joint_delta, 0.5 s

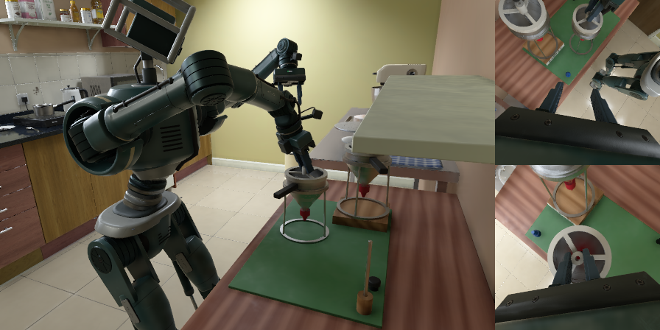R joints 116 -1 -109 92 99 -52 42, 433 150 216, 26 33 -91, 77 -63 0, 21. L joints 104 98 -66 108 124 -107 -40, 304 415 363, 21 -43 -88, -90 -44 0, 52. Torso joints 407. Base. Camera 669 -773 533, -40 86 -31, 91 41 -3

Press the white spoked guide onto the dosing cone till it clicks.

R482496486501481515509490 L499497499496499500499500 B500500500
